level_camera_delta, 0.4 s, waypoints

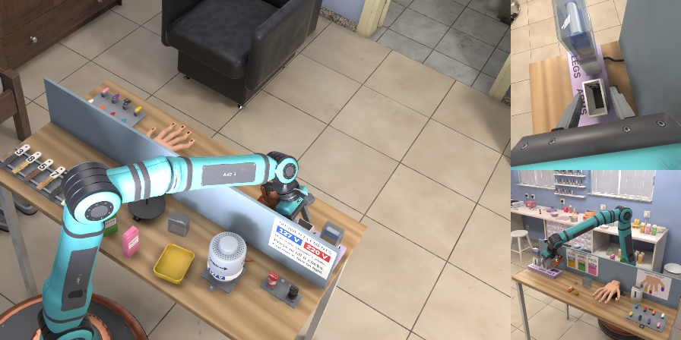R 336 1498 1099, 45 85 -29, -55 0 -84, 50. Base. Camera 1583, 10 75 66, 99 -13 0

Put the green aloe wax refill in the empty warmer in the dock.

R472429513503508504500 B500500500
